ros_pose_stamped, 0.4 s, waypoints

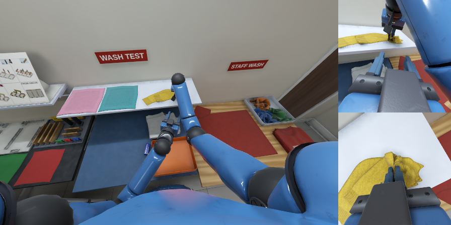R 728 -148 1189, 48 -16 -87, -32 -95 0, 8. L 503 -83 1216, 91 -38 -18, -39 -92 0, 56. Base. Head -6 52. Camera 105 -8 1761, 61 -7 -79, -11 -99 0
right_pose: {position: {x: 0.7285, y: -0.1480, z: 1.1891}, orientation: {x: 0.953, y: -0.158, z: 0.256, w: 0.041}}
right_gripper: {position: 0.0082}
left_pose: {position: {x: 0.5029, y: -0.0826, z: 1.2160}, orientation: {x: 0.754, y: -0.152, z: 0.626, w: 0.127}}
left_gripper: {position: 0.0561}
base: {forward: 0.0000, left: 0.0000, turn_left: 0.000}
head: {pan: -0.106, tilt: 0.906}

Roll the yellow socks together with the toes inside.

right_pose: {position: {x: 0.7240, y: -0.1604, z: 1.2332}, orientation: {x: 0.949, y: -0.153, z: 0.272, w: 0.043}}
right_gripper: {position: 0.0048}
left_pose: {position: {x: 0.5090, y: -0.0850, z: 1.2164}, orientation: {x: 0.754, y: -0.152, z: 0.626, w: 0.127}}
base: {forward: 0.0002, left: 0.0000, turn_left: 0.000}
head: {pan: -0.105, tilt: 0.908}
